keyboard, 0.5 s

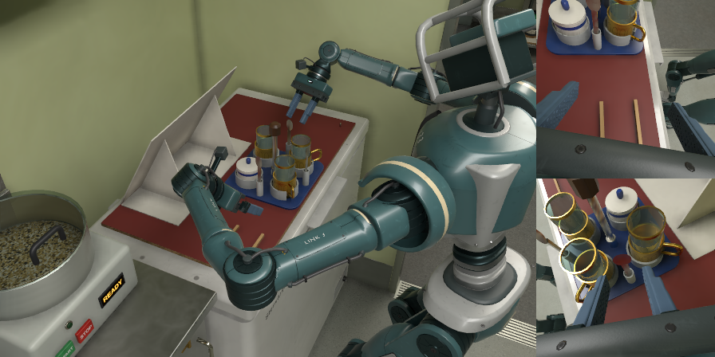R 79 858 1345, -46 72 -51, -75 -1 66, 41. L -75 857 972, 45 72 53, 76 1 -65, 110. Base. Camera 1007, 0 63 78, 100 1 0

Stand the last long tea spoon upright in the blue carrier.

R> d21 r85 w24 z63
